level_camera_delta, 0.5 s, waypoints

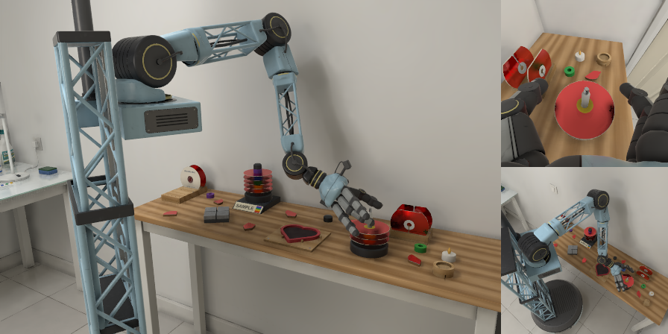R 358 475 1223, 81 46 -38, -42 0 -91, 121, tips 0 -74 176, 30 125 156, 0 71 178, -30 125 157. Camera 1403, -1 25 97, 100 3 0

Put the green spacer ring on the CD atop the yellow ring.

R526487496503458512467t500514500i500500501m500479500r500500500
